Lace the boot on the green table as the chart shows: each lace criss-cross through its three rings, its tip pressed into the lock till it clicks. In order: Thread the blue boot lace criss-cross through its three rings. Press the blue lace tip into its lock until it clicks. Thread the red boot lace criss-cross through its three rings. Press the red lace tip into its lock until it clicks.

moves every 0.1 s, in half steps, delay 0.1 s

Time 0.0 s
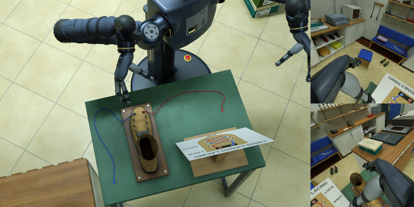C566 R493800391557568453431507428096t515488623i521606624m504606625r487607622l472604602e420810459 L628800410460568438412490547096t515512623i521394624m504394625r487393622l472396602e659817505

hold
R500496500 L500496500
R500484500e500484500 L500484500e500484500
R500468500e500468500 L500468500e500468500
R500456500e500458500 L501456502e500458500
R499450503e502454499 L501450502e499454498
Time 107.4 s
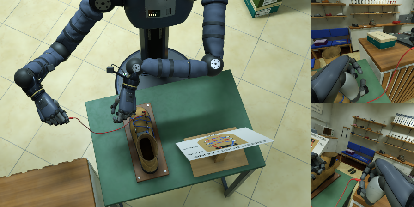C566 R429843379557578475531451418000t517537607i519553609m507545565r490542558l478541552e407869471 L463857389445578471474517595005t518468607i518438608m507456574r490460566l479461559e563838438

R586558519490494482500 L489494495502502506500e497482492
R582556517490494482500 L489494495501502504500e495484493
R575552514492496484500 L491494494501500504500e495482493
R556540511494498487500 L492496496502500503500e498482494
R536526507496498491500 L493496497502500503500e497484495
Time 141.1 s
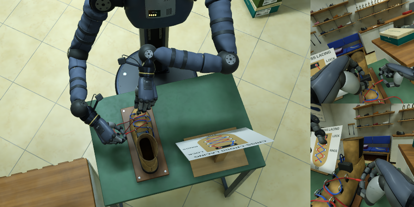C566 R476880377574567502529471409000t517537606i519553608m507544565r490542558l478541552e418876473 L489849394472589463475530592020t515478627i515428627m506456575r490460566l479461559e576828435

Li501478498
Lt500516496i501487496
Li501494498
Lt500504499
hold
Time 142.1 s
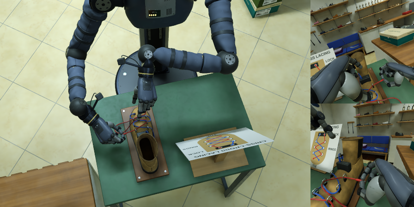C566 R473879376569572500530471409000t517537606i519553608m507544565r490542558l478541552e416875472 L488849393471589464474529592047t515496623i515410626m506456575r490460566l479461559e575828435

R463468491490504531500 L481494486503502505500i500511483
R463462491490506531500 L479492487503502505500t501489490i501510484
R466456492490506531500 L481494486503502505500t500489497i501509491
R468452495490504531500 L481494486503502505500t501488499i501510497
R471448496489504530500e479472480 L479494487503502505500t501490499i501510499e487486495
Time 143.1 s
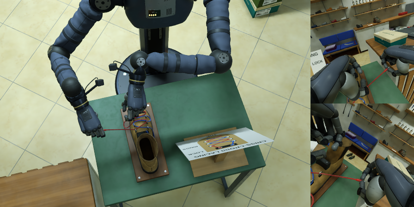C566 R452855372524595481537473411000t517537606i519553608m507544565r490542558l478541552e400858463 L476845386461588471475521595007t517469606i518437608m506457574r490460566l479461559e568822433

R451460488499500503500t501504498i500497499 L480494485503502505500t500499500i500501500m499500500e488482496
R449462486 L479492487503502505500t501497500m500500501e486484497
R451464488 L479494487503502505500t500496500e486484497
R449462489 L481496486503502505500t500499499i500502499m501500500e488478496
R451464488 L481494486503502505500t500501500i500501500e489482498
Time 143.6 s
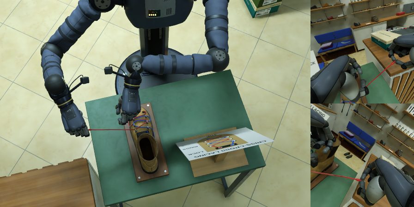C566 R440846369523595480537473411000t517537606i519553608m507544565r490542558l478541552e396852461 L470844382458587474476516596007t517469606i518438608m506457574r490460566l479461559e565818432

R452466487 L482496488503502505500t500499500i500501500e489482498
R460470488 L485500489t501496499i501504499m499500498r500500498l500499499e489482498
R471480493499500496500 L488506489499500503500t500500501i500500501m499500499r500500499l500500499e490490500
R493496500497500488500 L490510492t500500501i500499500m499500501r500500501l500500501e490492500
R515512504494498480500 L493512493r500500501e493494500
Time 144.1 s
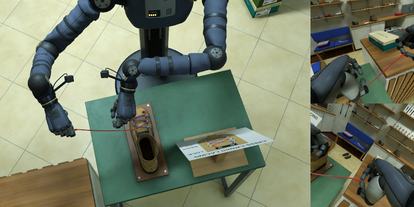C566 R430838366527594479536470411000t517537606i519553608m507544565r490542558l478541552e393848459 L466845379454586476476514596005t518468606i518440608m506457573r490460565l478461559e561813432

R537528509491496472500i501496498 L493514493e493498500
R548538511489496469500 L493514493
R552542513489496466500 L493516493
R552542513489498466500t501504499 L494516495
R553542514489498466500 L494516495
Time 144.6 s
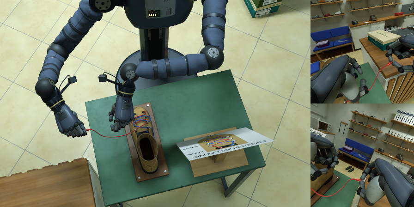C566 R443848369553580472527452416000t518537606i519553608m507544565r490542558l478541552e403864468 L463849377454586476476514596005t518468607i518439607m506457574r490460566l478461560e559814432

R553542514489496466500 L493514493
R551540511490496468500 L493514493
R546538510491496472500 L495512493
R534528508493498478500 L497510495
R521518505495500486500
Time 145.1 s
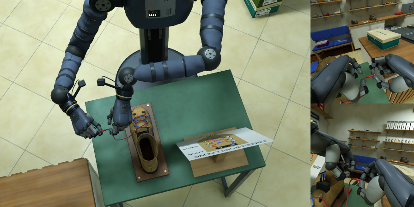C566 R456857372573560468515439422000t518537606i519553608m507544565r490542558l478541552e418877477 L462853375454586476476514596005t518468607i518439607m506457574r490460566l478461560e556816432

L498502501
R503502501
hold
hold
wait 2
R501498502500498500500
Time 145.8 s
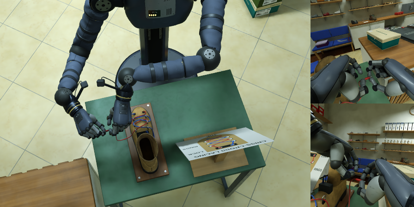C566 R458858372575558467513438422000t518537606i519553608m507544565r490542558l478541552e419878477 L462853375454586476476514596005t518468607i518439607m506457574r490460566l478461560e556817432

hold
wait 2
L499502498
L497506499501498502500
L494514499501496502500
L493518497500494500500
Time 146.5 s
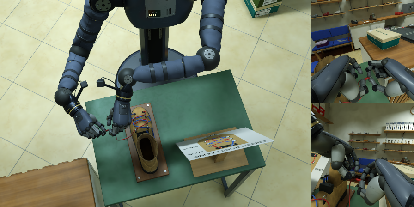C566 R458858372575558468514438422000t518537606i519553608m507544565r490542558l478541552e419878477 L461854375454585476476514596005t518468607i518439607m506457574r490460566l478461560e555818433

L492518496498496501500
L492516496
L495512496500498500500
R503500501 L499508498
hold
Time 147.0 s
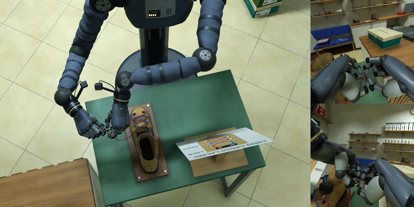C566 R458858372575558468514438422000t518537606i519553608m507544565r490542558l478541552e419878477 L459858374454585474473514595005t518468607i518439607m506457574r490460566l478461560e552820433

L500500500
Lt500495500i500504501
hold
Li500505500
Li501506500
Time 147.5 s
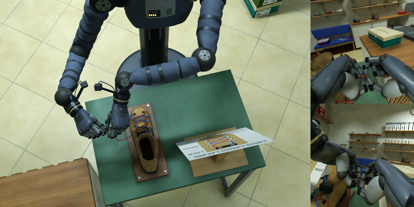C566 R458858372575558468514438423000t518537606i519553608m507544565r490542558l478541552e419878477 L459858374454585474473514595000t518463607i518442608m506457574r490460566l478461560e552820433

Li501506499
Lt500499499i501506499
Lt500499497i500504497m500500499r500500499l500500499
Lt501494495i501507495m500500497r500500497l501500497
hold
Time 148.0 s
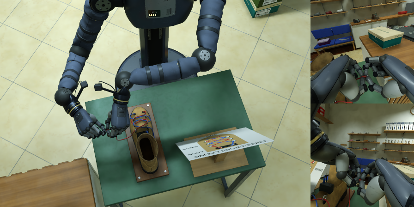C566 R458858372575558468514438423000t518537606i519553608m507544565r490542558l478541552e419878477 L459858374454585474472514595000t518463605i519447608m506457573r490460565l479461559e552820433

Lt500495498i501506497m500500497r500500497l501499497
Lm500500497r500500497l501499497
Lm500500497
Lt501495498m500500497r500500497l500500498
Rt500503499i500497498 Lt501493497i502507496m500500497r500500497l500500498
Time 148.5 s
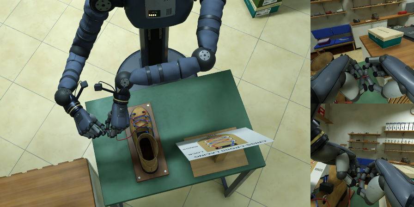C566 R458858372575558468514438423000t518537606i519553608m507544565r490542558l478541552e419878477 L459858374454585474472514595000t518463606i519446608m506457568r491460561l479460555e552820433

Rt500501499i500499499 Lt501494497m500500497l500500498
Rt500499500i500501500 Lm500500497r499499498l500499498
Rt500498500i500503500 Lt501492496i501509494m500500497r499499498
Rt500497500i500504500 Lt501491495i500511493m500499498l500499499
Rt500496500i499506501 Lt501489494i499512492r500499499l500499499
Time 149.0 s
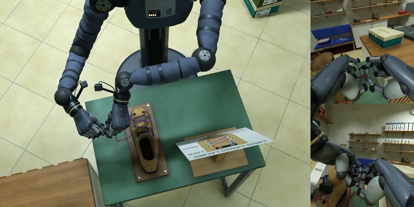C566 R457857372575558467514438423000t518534607i519553606m507544565r490542558l478541552e419878477 L460858373455585474472514595000t518460605i524449607m506456564r490459557l479459552e552820433

Rt500496500i499510502m500499504r500500502l500499502 Lt502488494i498510494m500499499
Rt500499500i499509501m500500506l501498503 Lt502487493i501512492r500498499
Ri499504500m500500506r500499506l500499505 Lt503487493m500499499
R498498501t500502500i500499500m500500505 Lt503487492i503513491
Rr500499505l500500503
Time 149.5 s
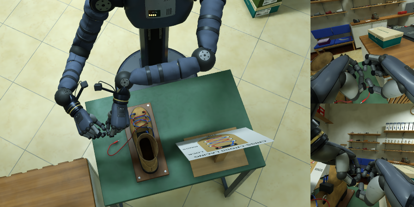C566 R458858372575558468514438423007t518532607i518563608m507544572r490541563l478539557e419878477 L459858374454585474473514595000t516459605i520450607m506455562r490457556l478458551e552820433

Rr500500502 Lt503486492
Rm500500501r500500502l500500502 Lt503487493i503512492r500499499l500500499
Rl500500501 Lt503492496i502508495m500499498r500499498l500499498
Lt502497499i501503498
Lt501501500i500500499m500500499
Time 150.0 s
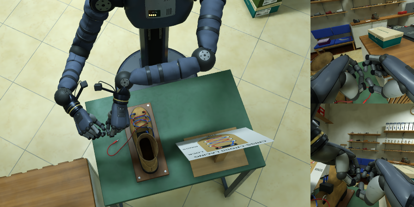C566 R458858372575558468514438423005t518533607i518562608m507543574r490540566l478539559e419878477 L459858374454585474473514595000t516459605i519450607m506454561r490456555l478458550e552820433

Lm500501503r500501502l501501502
Lm500502505r500501504l501502503
Lm500501505r500502504l501502504
Li501501500m500501504r500501503
Lr500501502l500500502
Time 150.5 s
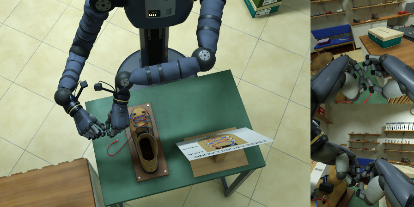C566 R458858372575558468514438422005t518533607i518562608m507543574r490540566l478539559e419878477 L459858374454585474473514595000t517461605i519449607m506456566r490458559l479460553e552820433

Ll500500501
Li500501499m500500501
hold
Lr500500501
hold
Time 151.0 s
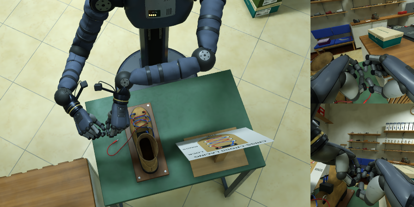C566 R458858372575558468514438423005t518533607i518562608m507543574r490540566l478539559e419878477 L459858374454585474473514595000t517461605i520449607m506456568r490459560l478460554e552820433

Li500502499
hold
Lt501499500
hold
hold
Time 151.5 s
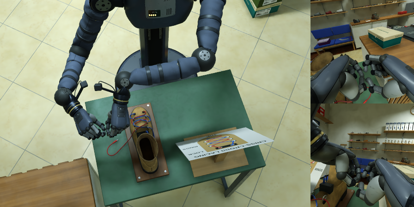C566 R458858372575558468514438423005t518533607i518562608m507543574r490540566l478539559e419878477 L459858374454585474473514595000t517461606i520449607m506456568r490459561l478460554e552820433

hold
hold
hold
hold
hold
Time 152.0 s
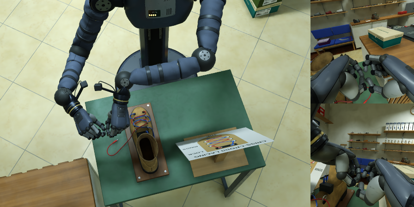C566 R458858372575558468514438423005t518533607i518562608m507543574r490540566l478539559e419878477 L459858374454585474473514595000t517461606i520449607m506456568r490459561l478460554e552820433

hold
hold
hold
Lt501498499
hold
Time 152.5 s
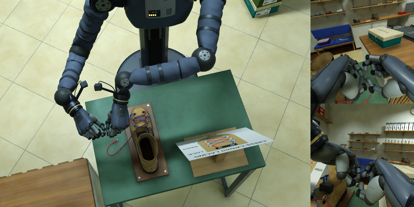C566 R458858372575558468514438423005t518533607i518562608m507543574r490540566l478539559e419878477 L459858374454585474473514595000t517461606i520449607m506456568r490459561l478460554e552820433

hold
hold
hold
hold
hold
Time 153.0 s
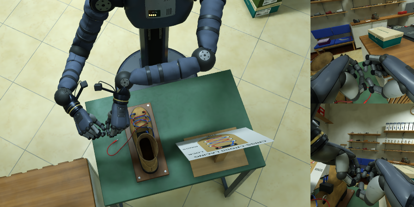C566 R458858372575558468514438423005t518533607i518562608m507543574r490540566l478539559e419878477 L459858374454585474473514595000t517460605i520449607m506456568r490459561l478460554e552820433

hold
hold
hold
hold
hold
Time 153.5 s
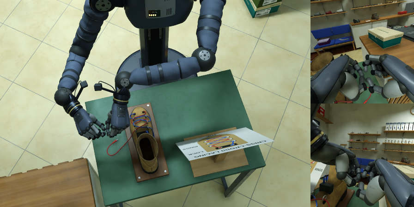C566 R458858372575558468514438423005t518533607i518562608m507543574r490540566l478539559e419878477 L459858374454585474473514595000t517460605i520449607m506456568r490459561l478460554e552820433

hold
hold
hold
hold
hold
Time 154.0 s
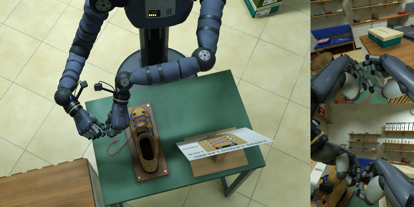C566 R458858372575558468514438423005t518533607i518562608m507543574r490540566l478539559e419878477 L459858374454585474473514595000t517460605i520449607m506456568r490459561l478460554e552820433

R500510500506496505500t500499500i500501500 L505498507496500501500t500499500i500501500m500500501l500500501
R500524500512492511500 L511496512488502501500t500503500i499496500m500500502r500500502l501501502
R501542497519488521500 L518494519479504502500t500507501i499491500m500499504r500501505l501502503
R502556496526484528500 L522490526472504505500t500507501i498490500m500499504l501501503e542524501
R501562497531482532500 L528482534468504507500m500500502l500501502e549538505
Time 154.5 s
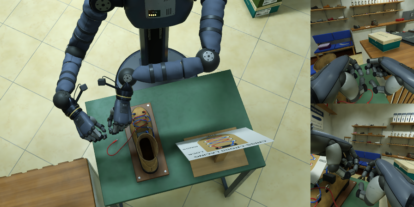C566 R458867372568571483529453417006t518532607i518562608m507543574r490540566l478539559e413874473 L463857377452580463474527593003t517466606i518441607m506456571r490460565l479461557e559823433

R499564498534480532500 L530472537466504506500m500500502l500500502e550546509
R500562500534480532500 L534464540466504506500e548540511
R500560500531482532500 L534460540466504506500e547524509
R499558498524486525500 L531470535469504504500m500501501
R499558498517490518500 L527486530475504502500
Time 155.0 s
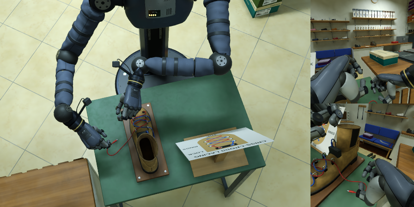C566 R457884373546587517552489415006t518532607i518562608m507543574r490540566l478539559e409865460 L471847387446562443475553581006t517468606i518438608m506456573r490460566l479461559e571831435

R500556500511492512500 L520506523482502502500
R500550500508494509500 L513520515488502503500
R500538500505498507500 L508522509491502501500
R502524499502500503500 L506514505494500502500
R501512502 L503506505
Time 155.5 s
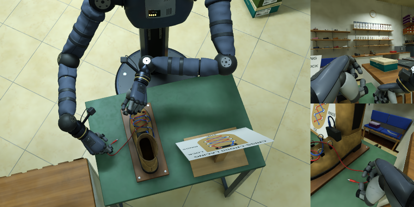C566 R456896373538589525556500417006t518532607i518562608m507543574r490540566l478539559e412865458 L475850390444555437475561575006t517468606i518438608m506457574r490460566l479461559e576835437

L501502502500500500500
hold
hold
hold
hold
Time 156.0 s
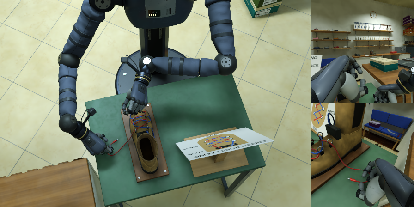C566 R456897373538589525556500417006t518532607i518562608m507543574r490540566l478539559e412865458 L475851391444555437476561575006t517468606i518438608m506457574r490460566l479461559e576835437

hold
R499498498
hold
R500500500
hold
hold
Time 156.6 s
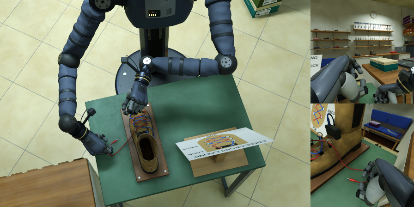C566 R456897373538589525556500417006t518532607i518562608m507543574r490540566l478539559e412865458 L475851391444555437475561575006t517468606i518438608m506457574r490460566l479461559e576835437

R504502502500498500500
R508506504500496500500
R512510507500494500500
R514512510500492500500
R515514511500494500500
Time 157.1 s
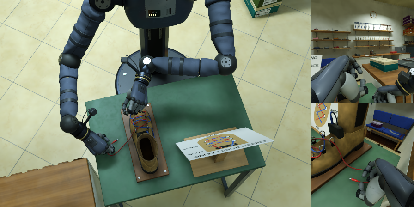C566 R458899375537589527559499419006t518532607i518562608m507543574r490540566l478539559e413866458 L475851391444555437475561575006t517468606i518438608m506457574r490460566l479461559e576835437

R514516510500496500500
R512514507
R508512504500498500500
R505508504
R502506503
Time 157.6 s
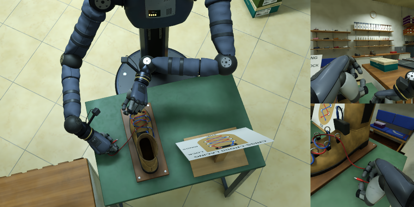C566 R461902377536589528561500421006t518532607i518562608m507543574r490540566l478539559e414867458 L475851391444555437476561575006t517468606i518438608m506457574r490460566l479461559e576835437

hold
hold
Rt500504500i500495500
Rt500505500
Ri500495500
Ri500495500
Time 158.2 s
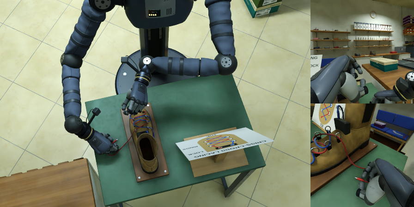C566 R461902377536589527561499421000t518536606i518558608m507543574r490540566l478539559e414867459 L475851391444555437475561575006t517468606i518438608m506457574r490460566l479461559e576835437

Ri501495500
Ri501495500
Rt499502500i500499500
Rt500500499i500498499r500500499
Rt500502498i500497498m500500498r500500497l501500498
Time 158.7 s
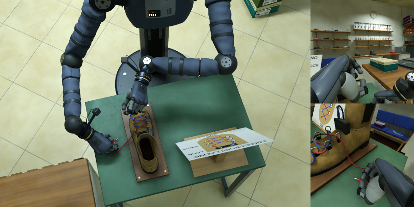C566 R461902377536589527561499421000t518537606i519554608m507543574r490540566l478539559e414867459 L475851391444555437475561575006t517468606i518438608m506457574r490460566l479461559e576835437

Rm500500497
Rt500504498i501496498m500500497r500500497l501500497
Ri501495498m500500497r500500497
Rt500505498m500500497l500500498
R500500500i501494497m500500497r500500497l500500498
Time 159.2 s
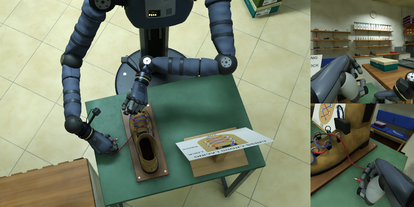C566 R461902377536589527561499421000t518537606i519553608m507543570r490540562l479539556e414867459 L475851391444555437475561575006t517468606i518438608m506457574r490460566l479461559e576835437

R500496500t501506497m500500497r500500497l500501498
R499488498
R499476498t501505498i501495497m500500497r500501497l500501498 L499502498
R497466499t500503499i500497498
R497462499m500501499r499501499l500501499 L496502498
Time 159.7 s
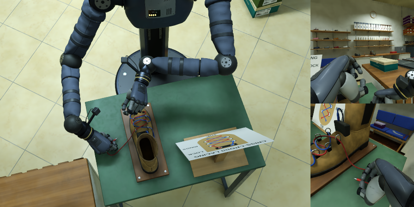C566 R461899376536589527561500421000t518537606i519553608m507544566r491541558l479540553e413866458 L475851390444555437475561575006t517468606i518438608m506457574r490460566l479461559e576836437

R499460498r499501500 L496502498
R500456500498506501500r499501501 L498502497
R501450504496510501500 L499502498
R505442511493516500500 L499502498
R508436516491522501500 L497502499e498494497
